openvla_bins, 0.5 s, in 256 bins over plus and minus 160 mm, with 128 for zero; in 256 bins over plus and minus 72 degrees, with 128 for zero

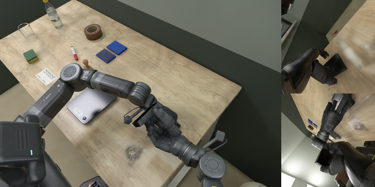R 37 67 605, -65 -76 -4, -29 20 93, 37, tips 18 13 126, 22 88 125, 5 43 114, -11 45 115, -20 38 94. L 115 146 829, 28 40 87, -72 -52 46, 83, tips 15 3 124, 24 -96 125, 7 -95 125, -10 -40 66, -21 -40 59. Camera 799, -11 -58 -81

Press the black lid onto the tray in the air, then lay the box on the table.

128 128 128 128 128 128 59 128 128 128 128 128 128 128 128 128 128 128 128 128 128 128 129 133 135 128 128 128 217 128 126 128 128 130 128 128 129 128 128 128 128 128 128 128
